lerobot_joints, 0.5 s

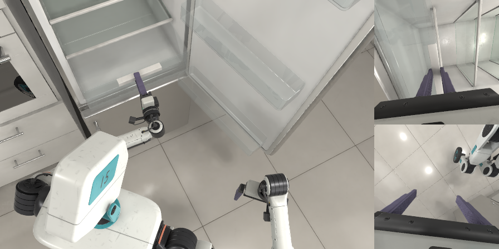R joints 136 98 -112 121 -83 113 -154, 295 -450 930, 0 0 -100, 0 100 0, 128. L joints 43 -2 -55 69 -57 -90 -7, 669 152 892, 78 63 0, 0 0 100, 24. Torso joints 266. Camera -39 -234 2162, 41 8 -91, 31 -95 5
{"right_j1.pos": 136.0, "right_j2.pos": 97.9, "right_j3.pos": -112.1, "right_j4.pos": 120.7, "right_j5.pos": -82.5, "right_j6.pos": 113.2, "right_j7.pos": -154.5, "right_grip.pos": 100, "left_j1.pos": 43.1, "left_j2.pos": -1.6, "left_j3.pos": -54.6, "left_j4.pos": 68.9, "left_j5.pos": -56.6, "left_j6.pos": -89.7, "left_j7.pos": -7.1, "left_grip.pos": 19, "t1.pos": 266.3}

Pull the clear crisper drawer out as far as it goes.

{"right_j1.pos": 136.1, "right_j2.pos": 98.2, "right_j3.pos": -112.0, "right_j4.pos": 120.8, "right_j5.pos": -82.6, "right_j6.pos": 113.4, "right_j7.pos": -154.7, "right_grip.pos": 100, "left_j1.pos": 41.6, "left_j2.pos": -3.8, "left_j3.pos": -56.3, "left_j4.pos": 70.8, "left_j5.pos": -58.7, "left_j6.pos": -93.3, "left_j7.pos": -8.2, "left_grip.pos": 0, "t1.pos": 266.4}
